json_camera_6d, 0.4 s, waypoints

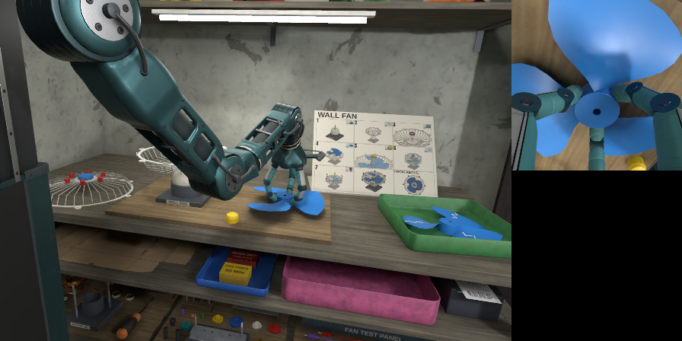R 87 75 940, -5 96 27, -35 24 -91, 41, tips 0 -27 152, 24 14 152, -28 16 152. Base. Camera 370, 5 -96 -27
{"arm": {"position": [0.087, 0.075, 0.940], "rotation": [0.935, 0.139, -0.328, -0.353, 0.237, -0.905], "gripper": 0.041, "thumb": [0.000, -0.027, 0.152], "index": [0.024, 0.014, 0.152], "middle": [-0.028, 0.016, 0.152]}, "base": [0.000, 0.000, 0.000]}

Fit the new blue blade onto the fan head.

{"arm": {"position": [0.093, -0.037, 0.909], "rotation": [0.934, 0.139, -0.328, -0.353, 0.238, -0.905], "gripper": 0.026, "thumb": [0.000, 0.008, 0.132], "index": [-0.015, -0.008, 0.124], "middle": [0.012, -0.008, 0.124]}, "base": [0.000, 0.000, 0.000]}
